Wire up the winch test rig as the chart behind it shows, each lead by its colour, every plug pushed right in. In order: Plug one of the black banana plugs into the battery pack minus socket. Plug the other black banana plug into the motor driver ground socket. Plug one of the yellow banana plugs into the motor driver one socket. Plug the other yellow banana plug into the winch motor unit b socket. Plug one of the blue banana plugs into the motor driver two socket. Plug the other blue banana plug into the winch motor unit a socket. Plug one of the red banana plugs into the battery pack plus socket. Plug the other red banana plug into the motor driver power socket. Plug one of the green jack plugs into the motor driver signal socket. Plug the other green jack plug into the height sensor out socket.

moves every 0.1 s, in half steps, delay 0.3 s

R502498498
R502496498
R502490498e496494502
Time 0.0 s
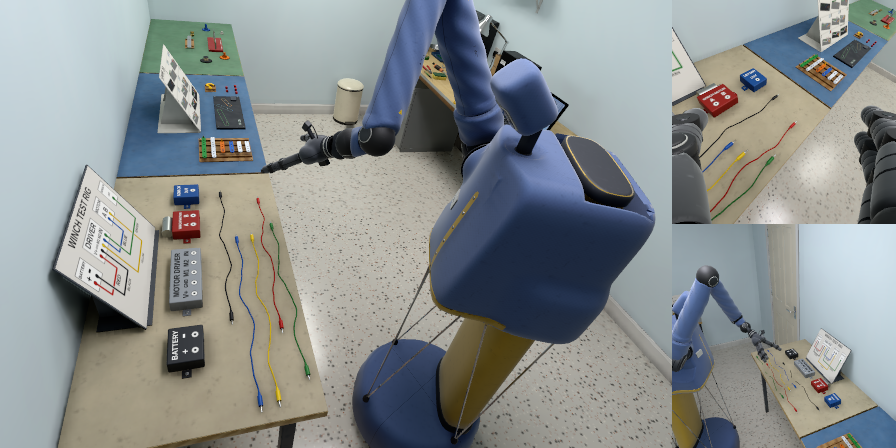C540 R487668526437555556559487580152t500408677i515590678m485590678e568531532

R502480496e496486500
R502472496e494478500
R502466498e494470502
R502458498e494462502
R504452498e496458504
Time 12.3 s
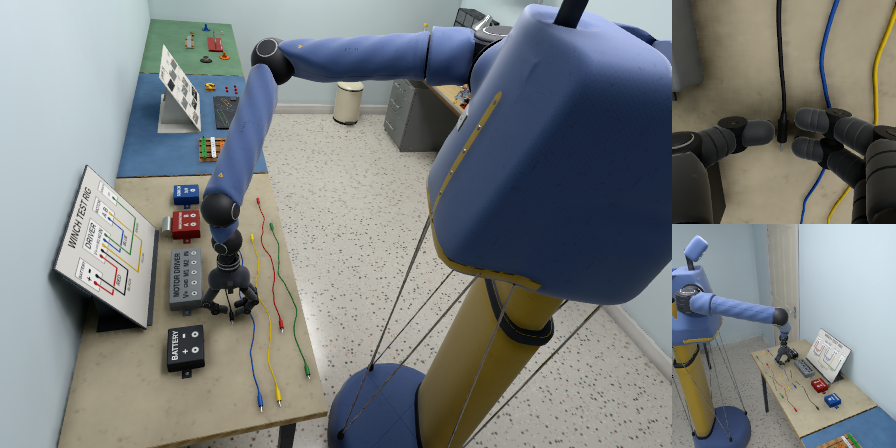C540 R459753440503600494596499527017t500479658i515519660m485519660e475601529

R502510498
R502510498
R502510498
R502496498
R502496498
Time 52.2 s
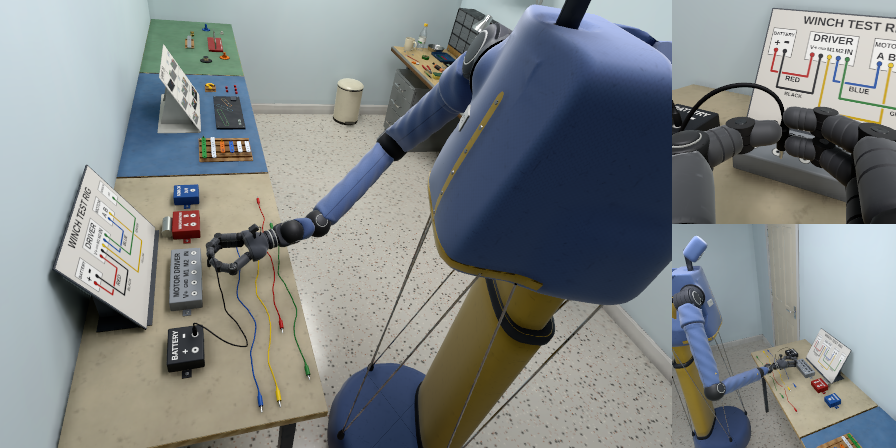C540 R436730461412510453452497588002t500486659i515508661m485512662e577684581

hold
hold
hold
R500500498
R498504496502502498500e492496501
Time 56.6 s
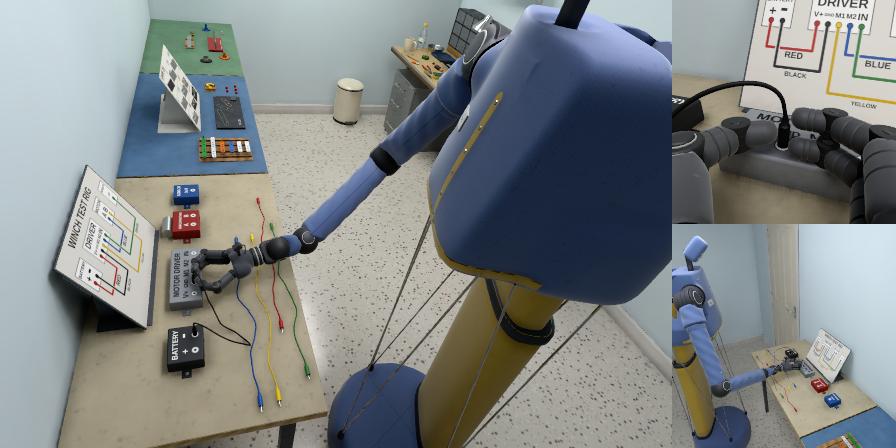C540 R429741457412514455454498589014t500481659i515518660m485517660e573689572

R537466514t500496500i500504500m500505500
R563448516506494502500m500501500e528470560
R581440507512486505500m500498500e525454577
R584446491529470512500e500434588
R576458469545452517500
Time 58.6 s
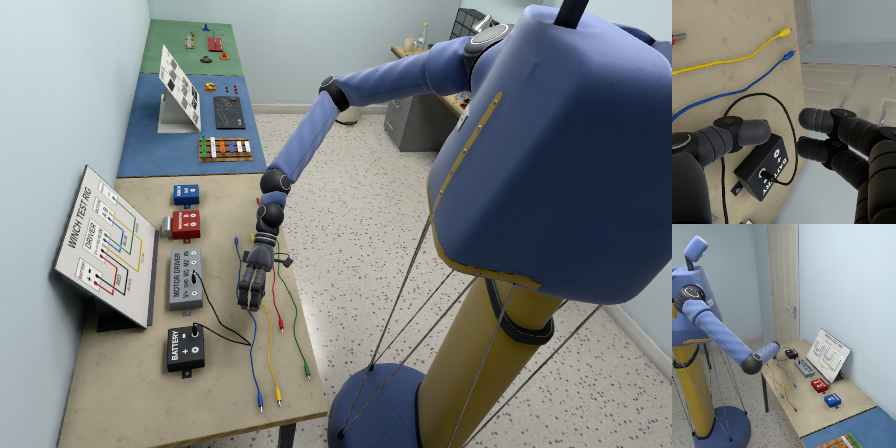C540 R479727419498562422506422438024t500476659i515522660m485523660e515637583

R538502433535422546500e395434358
R536504434535420544500e427482354
R538506435535420544500e461536352
R538510437533424540500e476552349
R534512442530428536500e466512342
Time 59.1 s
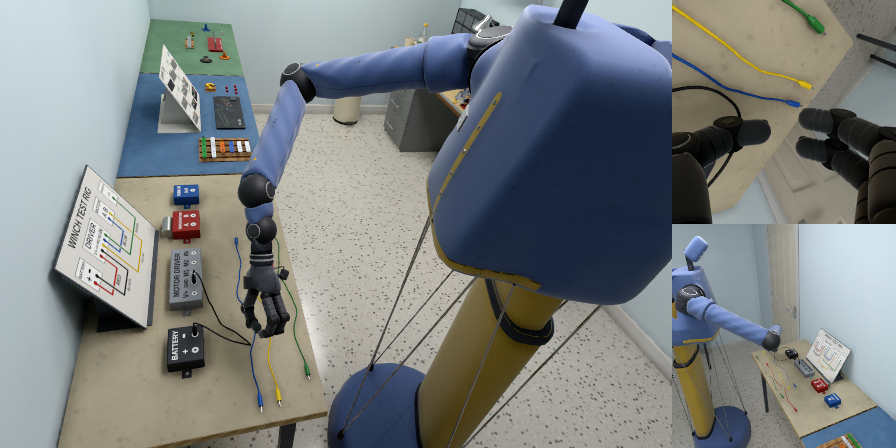C540 R488729403513584448575458450024t500476659i515522660m485523660e488624551

R532518444532432532500
R532524444532434528500
R533532446530438526500
R527552454523452521500
R522572465517470513500
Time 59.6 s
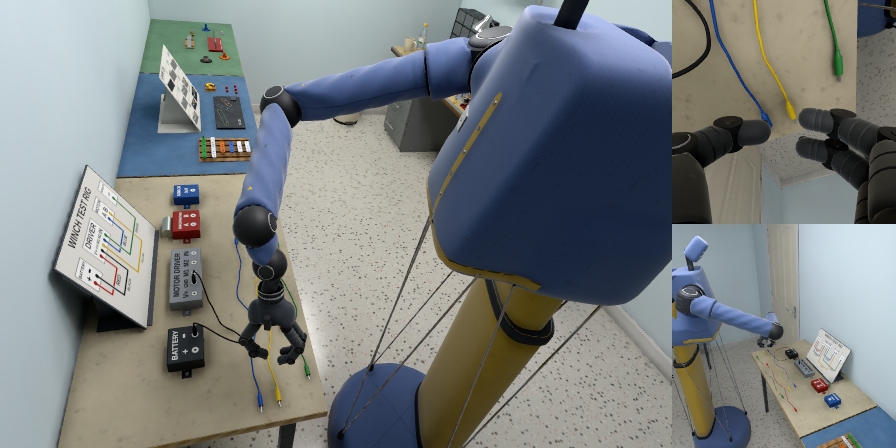C540 R497734390509597479600492503024t500476659i515522660m485523660e480626512

R515568479510484507500
R505550492
R502526500
hold
R502498498
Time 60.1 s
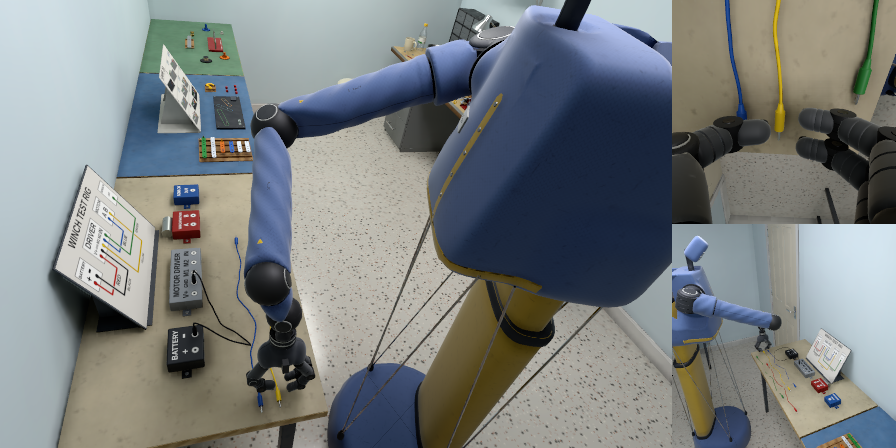C540 R501749382502600494596500528024t500476659i515522660m485523660e481628488

R502498498
Rt500503500i500497500m500497501
R500500500t500502499i500498499m500499500
R496504500t500502500i500498500m500498500
R496504502t500502499i500498499m500498499
R496504502t500501500i500499500m500499500
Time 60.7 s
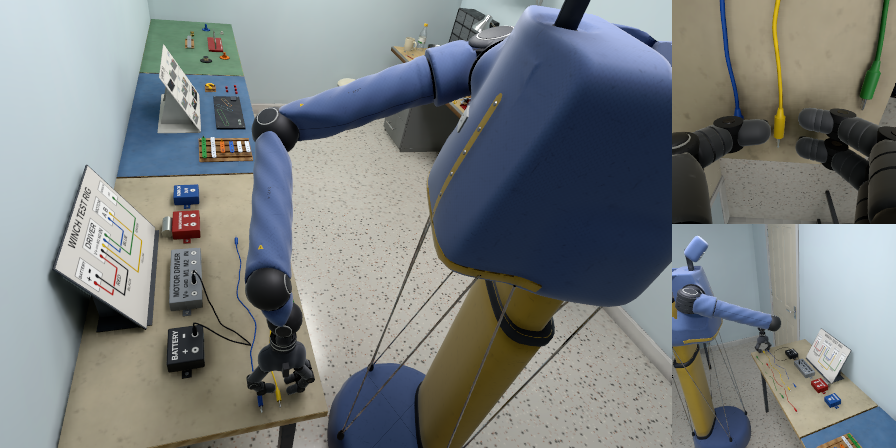C540 R501751382502600493596500528021t500477658i515521660m485521660e482629488

R498506502t500502499i500498499m500498499
R500508500t500500501i500500501m500500501
R502508500
R504508498
R502508498
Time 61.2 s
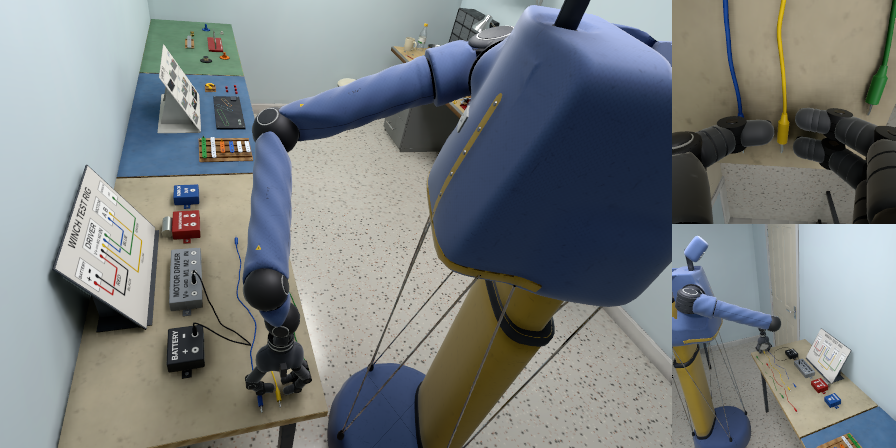C540 R499753383502600493596500528017t500480658i515519659m485520659e482630489

R502508498
R502508500
R502498500
hold
hold
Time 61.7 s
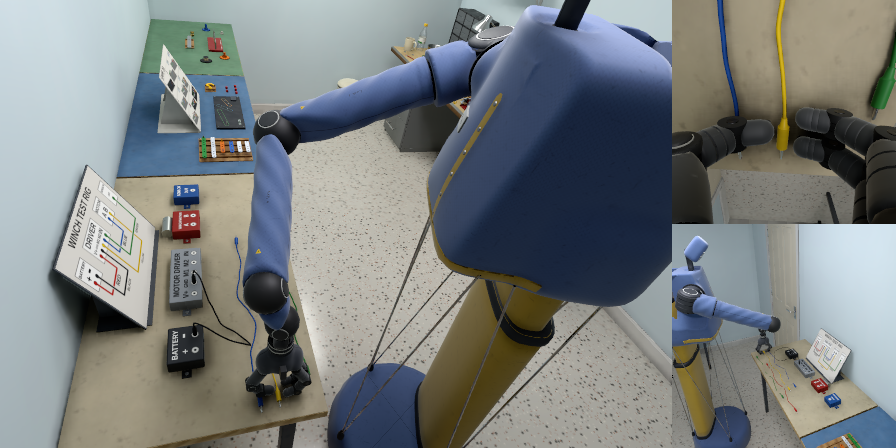C540 R499755383502600493596500528018t500479659i515520660m485520660e483631489

hold
hold
hold
hold
Rt500502500i500498500m500498500
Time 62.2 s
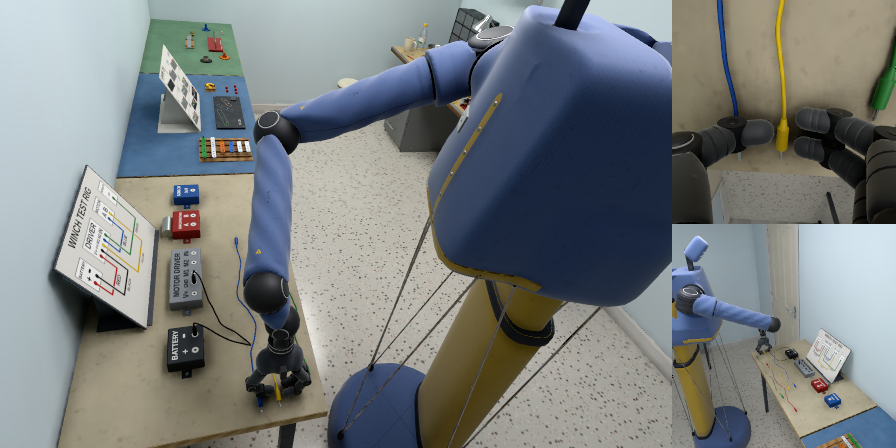C540 R499755383502600493596500528018t500479659i515520660m485520660e483631489

R500500500500500498500t500505500i500495500m500494500
R500500502i500495500
Rt500504500i500495500m500494500
R502502500t500503500i500495500m500494500
R502502500t500503500i500495500m500494500
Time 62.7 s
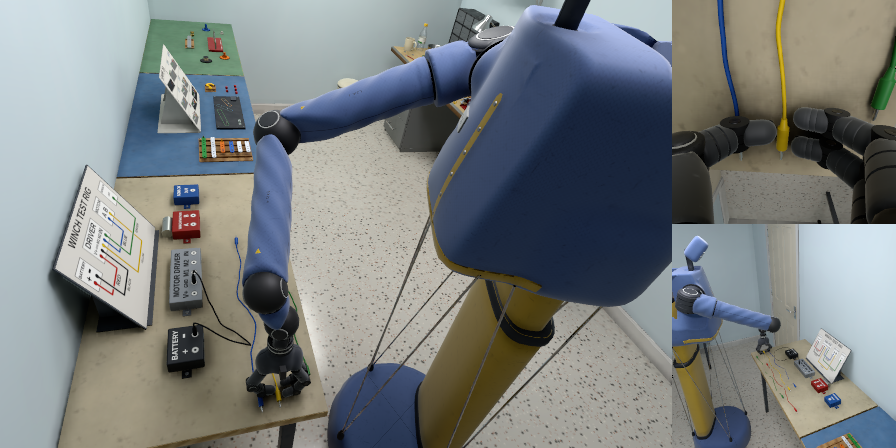C540 R499755383502600493596500528010t500483659i515516660m485516661e483631489

Rt500504500i500495500m500494500
R502502500t500500499i500499499m500498498
R502504498t500506496i500496497m500494496
Rt500513492i500490494m500488493
Rt500517490i500487493m500485492
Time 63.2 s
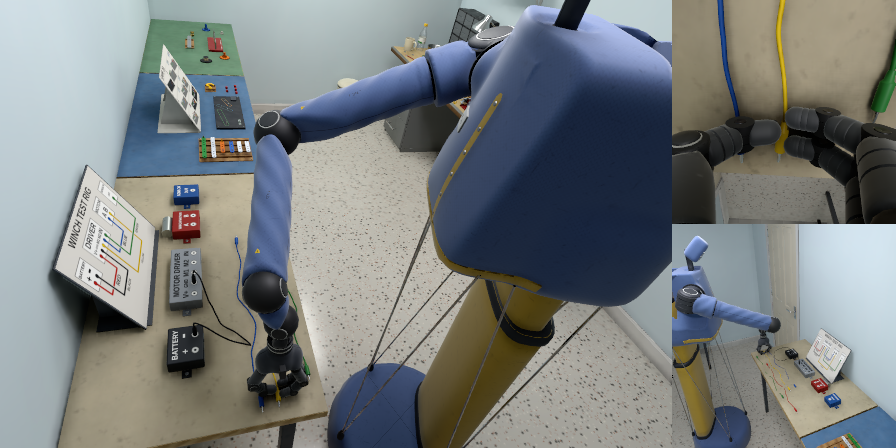C540 R499755384502600493596500528002t500486659i515510660m485511661e483631489

Ri500489494
R502502500
Rm500484492
hold
hold
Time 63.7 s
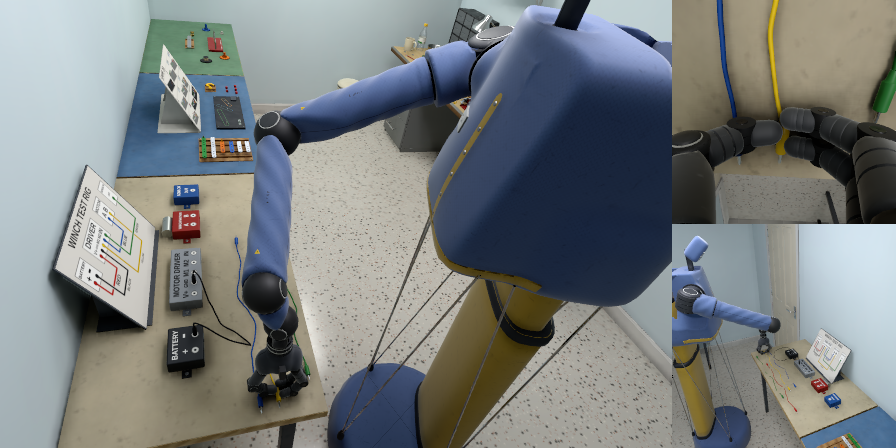C540 R499756383503600493596500528000t500487659i515506658m485511661e483631489

hold
hold
R502504500
R502506500
R502508500
hold
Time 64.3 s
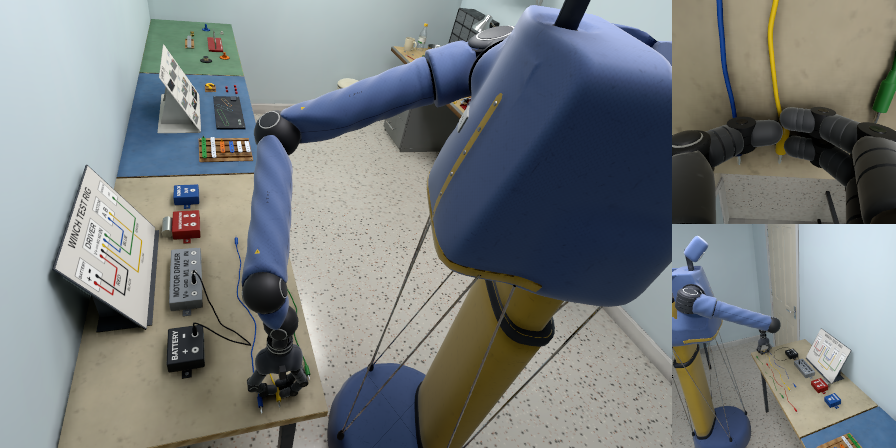C540 R499756383503600493596500528000t500487659i515506658m485511661e483632489

hold
R502496498
R502490500
R502480498
R502470500
R502468498
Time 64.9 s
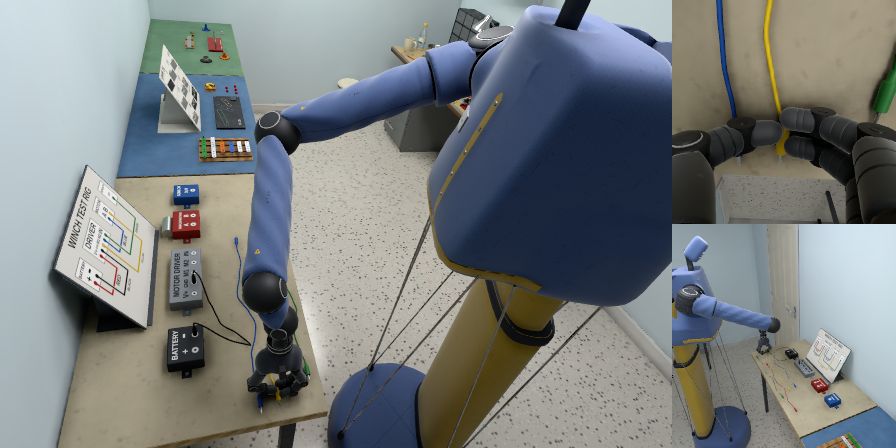C540 R499755383503600493596500528000t500487659i515506658m485511661e483631489

R504472500
R502482500
hold
hold
hold
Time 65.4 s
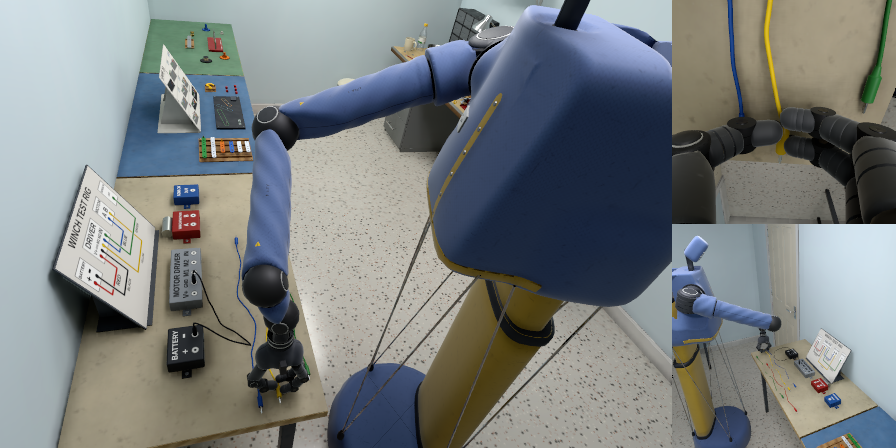C540 R500749384502600493596500528000t500487659i515506658m485511661e481628490

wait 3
R502500500
hold
hold
R502498498
hold
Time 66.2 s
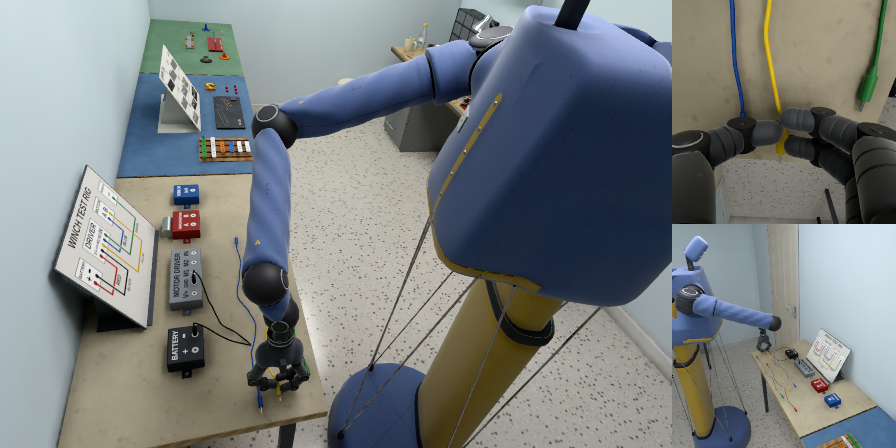C540 R499749384503600493596499528000t500487659i515505658m485511661e481628490

R502492498
R502470500
R498446504496506496500
R489428519487526487500
R480426535479546477500e496498632
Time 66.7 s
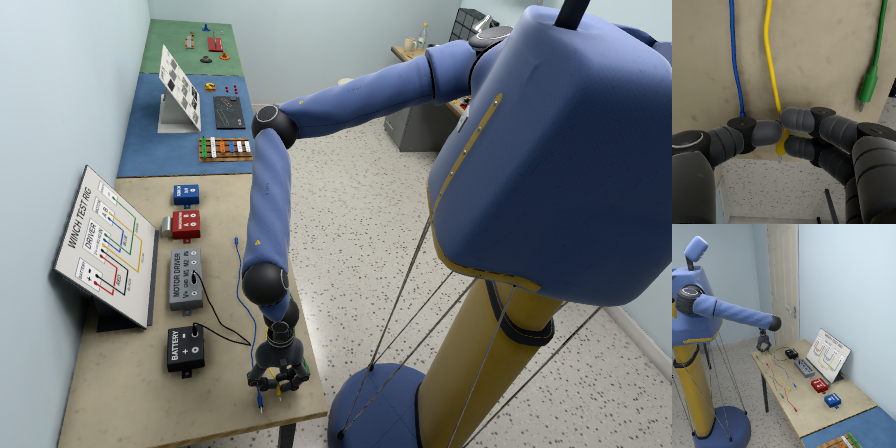C540 R499748384503600493596499528000t500487659i515505658m485511661e481627490

R473442546472556472500e508506658
R473460548470560468500e527526665
R471472548470564464500
R469478550471566460500
R468484556471566458500
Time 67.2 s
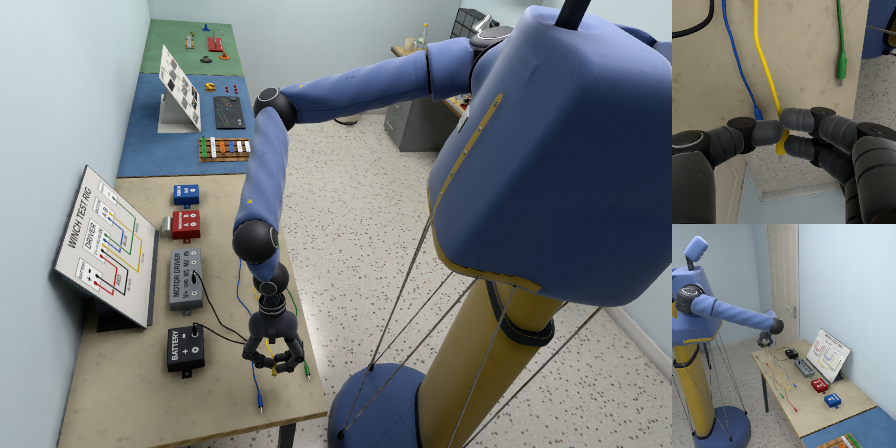C540 R495732390512596475599486496000t500487659i515505658m485511661e481626521

R466488560469570454500
R462492567467574450500
R462496569467574446500
R462500569467574446500e628568618
R464502566468572444500
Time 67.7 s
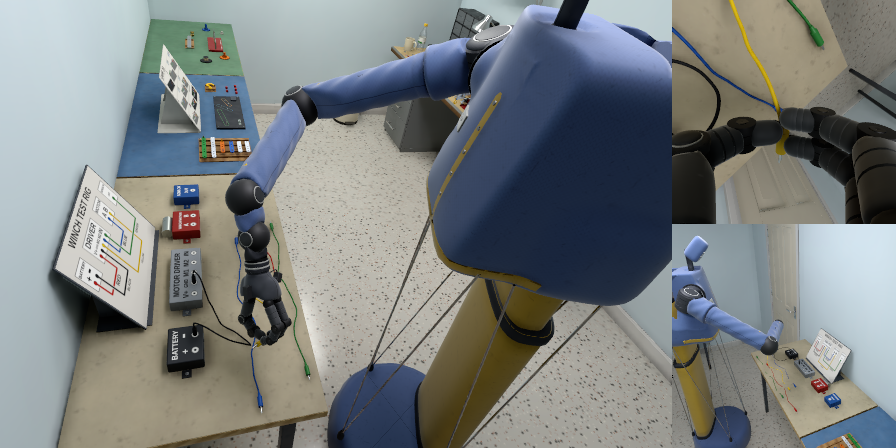C540 R487727404520579442569446451000t500487659i515505658m485511661e503644560

R464500566466570444500
R464500568464570444500
R464502570464570444500
R466502566462568444500
R466502564461564446500
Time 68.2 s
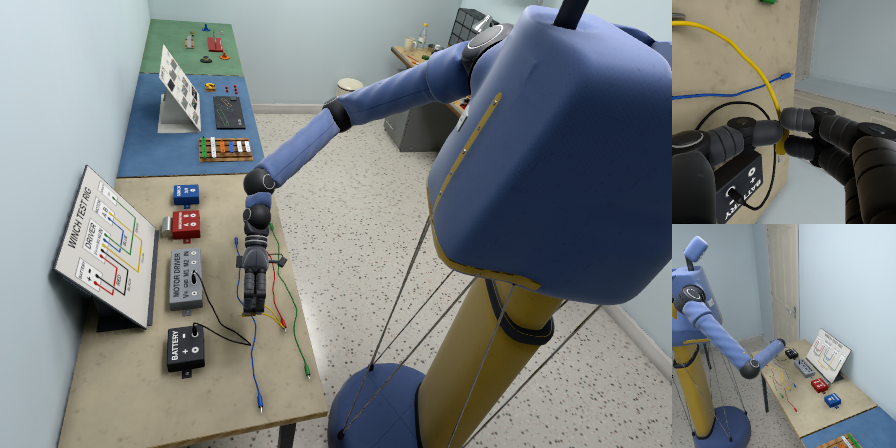C540 R477725421504552414497414448000t500487659i515505658m485511661e536660585

R466502564461562450500e628548524
R466500564459562451500e625546514
R466498564457562453500
R466500564455562457500
R464500566453562459500
